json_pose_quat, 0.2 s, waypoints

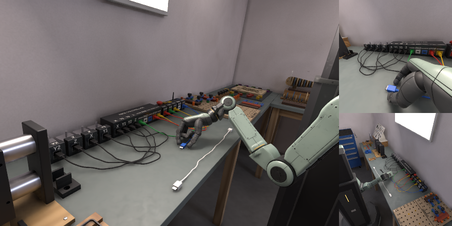R 121 -515 17, 64 9 -76, 14 -99 0, 16, tips 21 32 149, 20 81 150, 8 52 89, -13 48 80. Base. Camera 831 -130 425, -78 -53 -33, -58 81 9
{"arm": {"position": [0.121, -0.515, 0.017], "rotation": [0.023, -0.937, -0.064, -0.343], "gripper": 0.016, "thumb": [0.021, 0.032, 0.149], "index": [0.020, 0.081, 0.150], "middle": [0.008, 0.052, 0.089], "ring": [-0.013, 0.048, 0.080]}, "base": [0.000, 0.000, 0.000]}

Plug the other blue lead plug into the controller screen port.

{"arm": {"position": [0.122, -0.516, 0.014], "rotation": [0.024, -0.937, -0.064, -0.342], "gripper": 0.014, "thumb": [0.019, 0.033, 0.149], "index": [0.021, 0.079, 0.150]}}
